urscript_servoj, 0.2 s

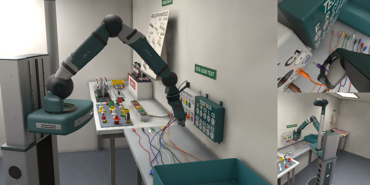R joints -25 36 102 28 100, 561 270 125, 1 66 -75, 34 -71 -62, 0, tips 18 35 106, 19 56 108, 7 45 62. Torso joints 673. Base. Camera 652 -1091 575, -21 95 -22, 98 22 0
servoj([-0.4404, 0.6291, 1.7844, 0.4924, 1.7478])
rq_move(254)
set_thumb([0.018, 0.035, 0.106])
set_index([0.019, 0.056, 0.108])
set_middle([0.007, 0.045, 0.062])
set_torso([0.673])
set_base([0.000, 0.000, 0.0000])

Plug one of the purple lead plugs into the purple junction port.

servoj([-0.4393, 0.6497, 1.7431, 0.5125, 1.7466])
set_thumb([0.019, 0.040, 0.103])
set_index([0.020, 0.049, 0.104])
